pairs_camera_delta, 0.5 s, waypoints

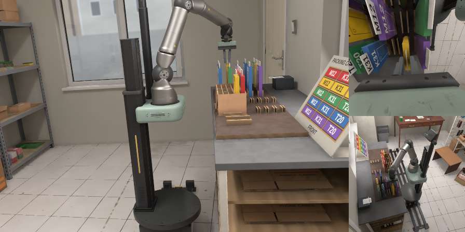R 333 -346 1942, 7 96 25, -99 4 12, 16. Base. Camera 1251, -7 -96 -25

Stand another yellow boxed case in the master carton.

position x=+0 y=+1 z=+0 rotation rx=+0.0 ry=+0.0 rz=-0.1 grip=-16 | base forward=+0 left=+0 turn_left=+0.0
